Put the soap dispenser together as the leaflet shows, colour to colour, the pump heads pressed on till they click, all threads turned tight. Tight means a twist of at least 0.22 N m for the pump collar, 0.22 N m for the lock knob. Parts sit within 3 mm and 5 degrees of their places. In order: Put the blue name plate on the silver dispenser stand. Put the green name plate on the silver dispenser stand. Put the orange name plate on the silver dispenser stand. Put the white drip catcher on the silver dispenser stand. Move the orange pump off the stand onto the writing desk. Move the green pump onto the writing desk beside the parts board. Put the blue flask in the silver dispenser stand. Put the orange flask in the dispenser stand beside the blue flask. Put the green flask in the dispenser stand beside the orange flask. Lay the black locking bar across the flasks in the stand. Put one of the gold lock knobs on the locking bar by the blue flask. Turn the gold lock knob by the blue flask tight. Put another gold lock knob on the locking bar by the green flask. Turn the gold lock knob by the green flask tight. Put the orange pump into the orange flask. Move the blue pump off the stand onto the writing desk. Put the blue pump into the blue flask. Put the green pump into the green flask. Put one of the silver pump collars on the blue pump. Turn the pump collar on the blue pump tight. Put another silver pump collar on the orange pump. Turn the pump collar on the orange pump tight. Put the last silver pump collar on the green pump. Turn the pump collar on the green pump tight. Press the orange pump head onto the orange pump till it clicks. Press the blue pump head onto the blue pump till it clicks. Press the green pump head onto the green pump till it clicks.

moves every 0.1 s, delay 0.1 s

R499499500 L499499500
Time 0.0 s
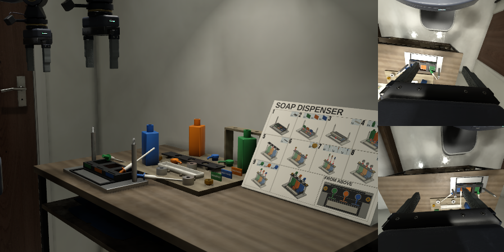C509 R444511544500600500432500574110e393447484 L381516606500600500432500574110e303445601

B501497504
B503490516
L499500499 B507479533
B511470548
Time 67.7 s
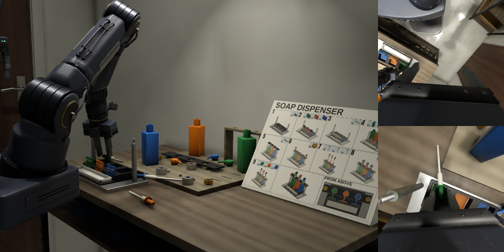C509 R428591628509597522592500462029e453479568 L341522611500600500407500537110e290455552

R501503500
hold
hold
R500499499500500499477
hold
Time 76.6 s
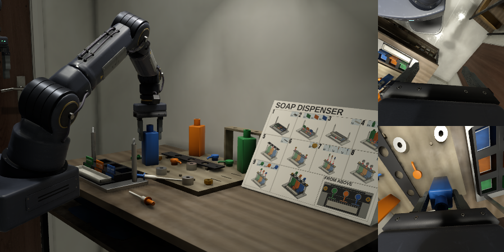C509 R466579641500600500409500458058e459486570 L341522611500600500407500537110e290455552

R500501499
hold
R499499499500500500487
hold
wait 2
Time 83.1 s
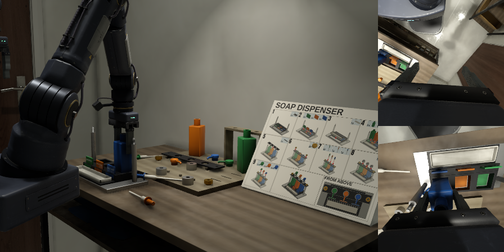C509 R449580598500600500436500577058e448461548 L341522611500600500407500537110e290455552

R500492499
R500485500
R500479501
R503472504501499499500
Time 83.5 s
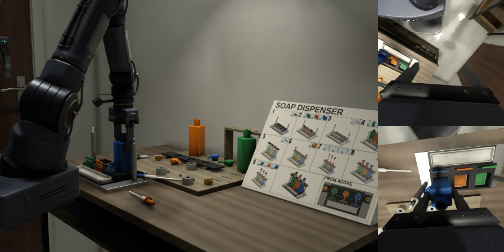C509 R449576598500600500436500577058e447460546 L341522611500600500407500537110e290455552

R507467508502498499500
R515467517504497498500
R522470526506496497500
R529478535508494495500
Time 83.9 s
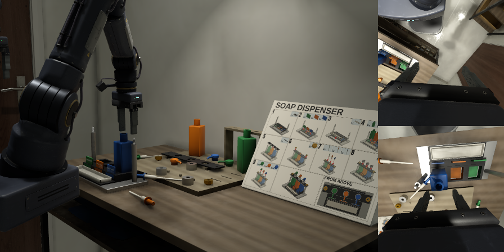C509 R454563604502600505434498575058e447457539 L341522611500600500407500537110e290455552

R533487541509493494500
R537493546510492494500
R539497548510492493500
R540498549511491493500
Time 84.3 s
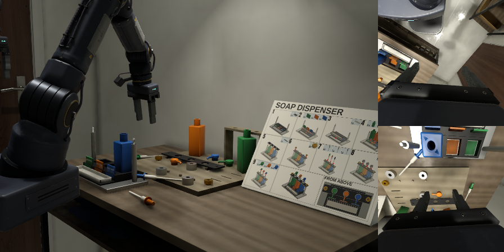C509 R467558622508598517426494567058e449460544 L341522611500600500407500537110e290455552

R539499549511491492500
R540499549511492492500
R539500549510492492500
R539502549510493491500
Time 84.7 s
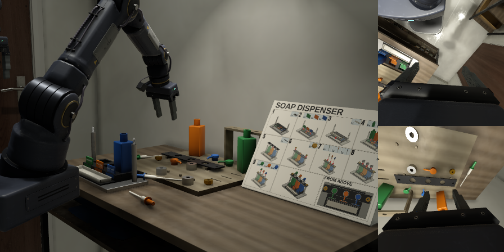C509 R484558642516593532418494557058e454468554 L341522611500600500407500537110e290455552

R539505548510493491500
R535508545509493491500
R534512542508494492500
R527514536507495493500
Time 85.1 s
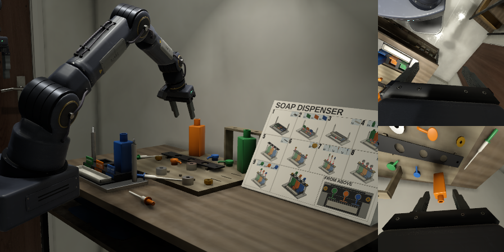C509 R499560662522586545412498548058e460480564 L341522611500600500407500537110e290455552

R520514528505497495500
R511511517503498497500
R505508509
hold
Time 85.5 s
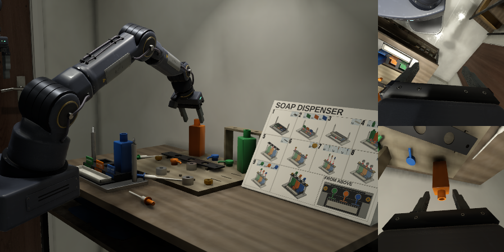C509 R507566672525582551410500544058e464493572 L341522611500600500407500537110e289455552

R500501500
hold
hold
hold
R501502501
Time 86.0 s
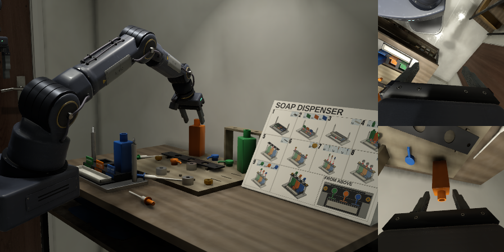C509 R507567672525582551410500544058e464495573 L341522611500600500407500537110e289455552

R502506504
R503513507
R504517510
R505519511
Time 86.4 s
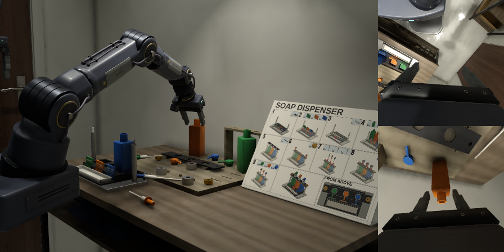C509 R508570674525582551410500544058e464498575 L341522611500600500407500537110e290455552

R505518511501500500500
R504513508
R502508504
R501503502
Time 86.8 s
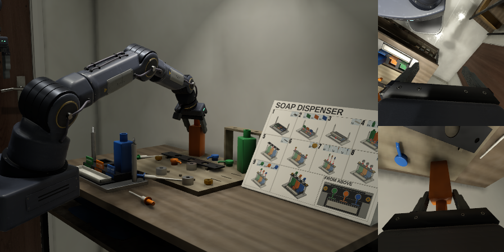C509 R510577679525582551410500544058e464508579 L341522611500600500407500537110e289455552

hold
hold
R499499498500500500488
hold
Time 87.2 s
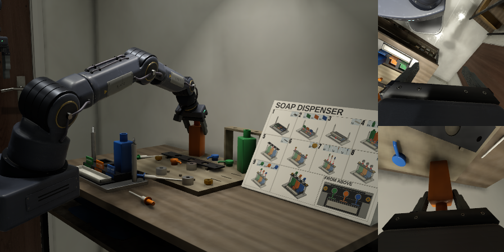C509 R510578680525582552410500544058e464510580 L341522611500600500407500537110e289455552

hold
hold
hold
hold
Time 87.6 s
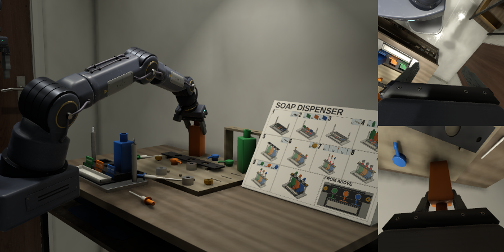C509 R510578679525582552410500544049e464510580 L341522611500600500407500537110e289455552

hold
R500499499500500500495
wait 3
R499496499
R497492498
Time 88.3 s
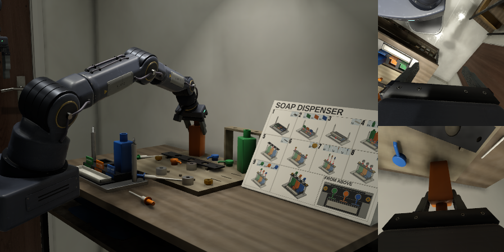C509 R510578679525582552410500544049e464510580 L341522611500600500407500537110e289455552

R492487493500501500500
R486483486500503500500
R477478478500504500500
R468476471499505500500
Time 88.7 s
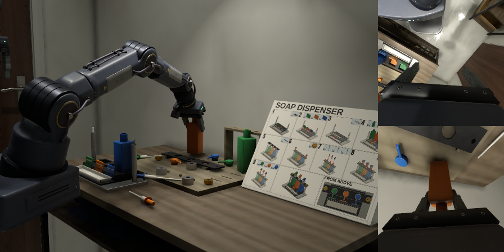C509 R508574677526582551411500545049e463503578 L341522611500600500407500537110e289455552

R462479466499506500500
R459483463499507501500
R457488460499507501500
R456492459499508501500
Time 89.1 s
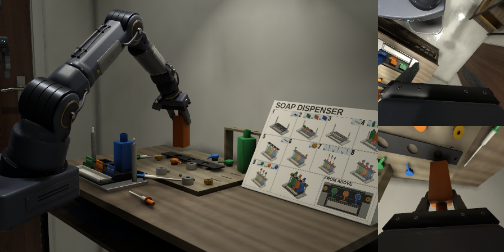C509 R493566664530582549415500553049e453481570 L341522611500600500407500537110e290455552

R455497458499508500500
R455499458499508500500e456473485
R455500458499508500500
R455500458500508500500
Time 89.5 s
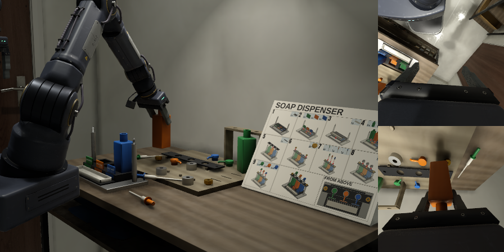C509 R475564648535583545421500561049e436467563 L341522611500600500407500537110e290455552

R455500459500507500500
R454501459500507499500
R456501460499508499500
R457502461500508499500
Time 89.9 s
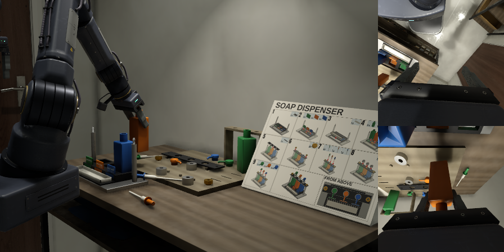C509 R457564631539582541428499569049e415459556 L341522611500600500407500537110e290455552

R464503466500506500500
R471505472500505500500
R482507482
R490509490500502500500
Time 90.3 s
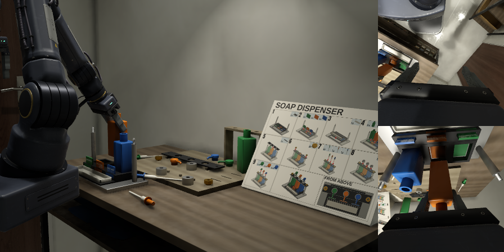C509 R442565617543582537435500576049e396458547 L341522611500600500407500537110e290455552

R495510494
R498508497
R500506499
R501504500
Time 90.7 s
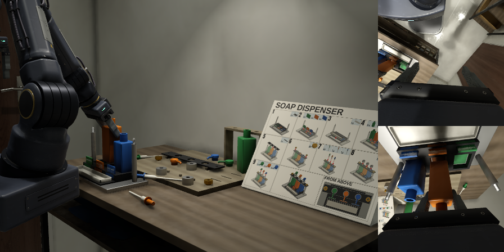C509 R439569614544582537436500577049e391461548 L341522611500600500407500537110e290455552

hold
hold
hold
R500499498
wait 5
R500500499
R501502499
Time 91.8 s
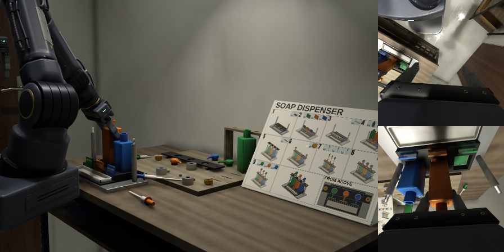C509 R439570614544582537436500577049e390461549 L341522611500600500407500537110e290455552

R501504499
R500505498
R500505498
R500504499
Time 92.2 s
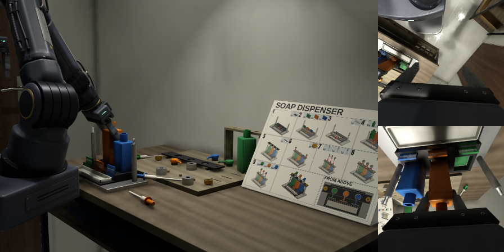C509 R439572614544582537436500577049e389462550 L341522611500600500407500537110e290455552

R501504499
R500504499
R500505499
R500504499
